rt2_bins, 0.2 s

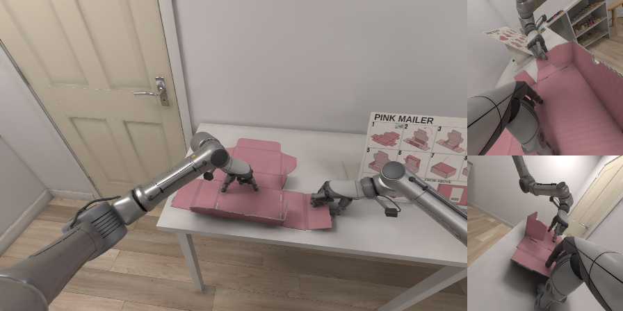R 599 -228 10, -3 29 -96, 18 94 28, 22, tips 15 24 122, 17 78 124, 6 47 80, -11 43 71. L 643 54 14, 1 0 -100, -22 97 0, 72, tips 9 9 133, 15 -111 134, 7 -47 79, -11 -44 70. Base. Camera 132 8 645, 74 10 -67, 13 -99 0

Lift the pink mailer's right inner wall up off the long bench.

0 128 138 130 129 128 128 201 128 128 128 128 128 128 128 128 128 128 128 128 128 128 128 128 128 128 88 128 128 128 128 128 128 128 128 128 128 128 128 128 128 128
